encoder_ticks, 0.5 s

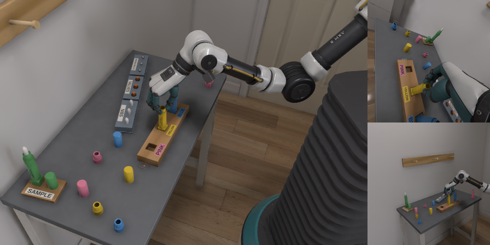R joints 33 0 86 8 -78 -16, 609 -210 116, 5 -5 -100, 96 28 4, 10, tips 15 32 124, 24 57 125, 6 57 123, -10 43 56, -22 41 51. Torso joints 344. Base. Camera 710 558 833, -15 -69 -71, -98 17 5
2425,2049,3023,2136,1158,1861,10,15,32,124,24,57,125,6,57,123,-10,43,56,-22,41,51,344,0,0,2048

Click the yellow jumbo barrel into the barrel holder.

2415,2050,3004,2136,1174,1857,0,17,51,118,22,50,122,6,49,121,-10,43,56,-22,41,51,343,0,0,2048
